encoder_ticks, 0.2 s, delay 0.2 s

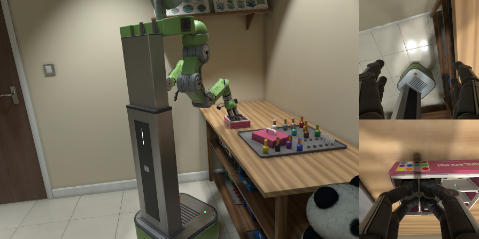R joints -17 -33 71 64 21 -110 -2, 472 -141 49, 25 -18 -95, 60 80 0, 0, tips 18 -7 146, 18 7 146, -18 7 146, -18 -7 146. L joints 20 -15 79 49 120 148 -132, 473 342 147, 0 0 -100, 62 -79 0, 126, tips 18 74 147, 18 -74 147, -18 -74 147, -18 74 147. Torso joints 680. Base. Camera -961 -1215 581, 63 72 -27, 74 -67 -8
1854,1668,2854,2774,2292,796,2028,0,18,-7,146,18,7,146,-18,7,146,-18,-7,146,2278,1874,2949,2607,3408,3737,541,126,18,74,147,18,-74,147,-18,-74,147,-18,74,147,680,0,0,2048

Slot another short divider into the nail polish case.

1853,1664,2861,2776,2297,788,2031,2,18,-10,146,18,9,146,-18,10,146,-18,-10,146,2278,1873,2950,2607,3408,3737,540,126,18,74,147,18,-74,147,-18,-74,147,-18,74,147,680,0,0,2048
